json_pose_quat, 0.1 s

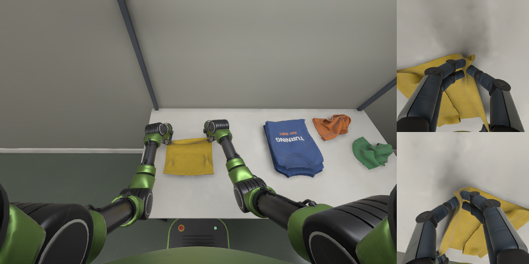R 617 -70 859, 0 0 -100, -89 -47 -1, 1, tips 0 -15 145, 12 3 147, -12 3 146. L 603 185 851, 0 0 -100, 93 -37 0, 0, tips 0 15 144, 12 -3 146, -12 -2 144. Base. Head 0 57. Camera 104 1 1739, 54 0 -84, 0 -100 0
{"right": {"position": [0.617, -0.070, 0.859], "rotation": [0.003, -0.856, 0.517, -0.001], "gripper": 0.001, "thumb": [0.000, -0.015, 0.145], "index": [0.012, 0.003, 0.147], "middle": [-0.012, 0.003, 0.146]}, "left": {"position": [0.603, 0.185, 0.851], "rotation": [0.002, 0.828, 0.560, 0.001], "gripper": 0.000, "thumb": [0.000, 0.015, 0.144], "index": [0.012, -0.003, 0.146], "middle": [-0.012, -0.002, 0.144]}, "base": [0.000, 0.000, 0.000], "head": [0.001, 1.000]}

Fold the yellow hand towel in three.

{"right": {"position": [0.599, -0.070, 0.877], "rotation": [0.002, -0.856, 0.517, -0.003], "gripper": 0.000, "thumb": [0.000, 0.014, 0.129], "index": [0.012, -0.020, 0.133], "middle": [-0.012, -0.018, 0.134]}, "left": {"position": [0.588, 0.185, 0.866], "rotation": [0.002, 0.828, 0.560, 0.002], "thumb": [0.000, -0.012, 0.130], "index": [0.012, 0.018, 0.134], "middle": [-0.012, 0.015, 0.135]}}
